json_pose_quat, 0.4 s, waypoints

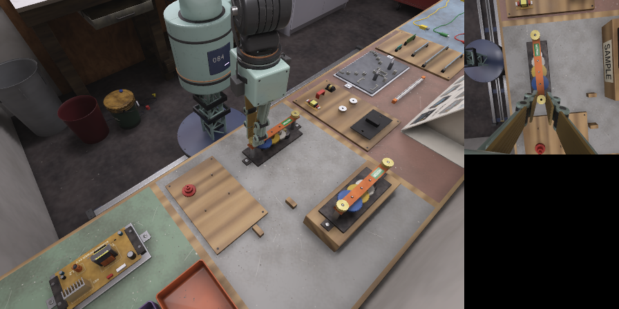R 651 -262 105, 0 0 -100, 97 -23 0, 23. Camera 1000 -601 648, -49 36 -79, 63 77 -4
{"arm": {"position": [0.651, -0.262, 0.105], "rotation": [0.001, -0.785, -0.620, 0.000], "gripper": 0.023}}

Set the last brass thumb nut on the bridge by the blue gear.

{"arm": {"position": [0.652, -0.263, 0.098], "rotation": [0.001, -0.811, -0.585, 0.000], "gripper": 0.000}}
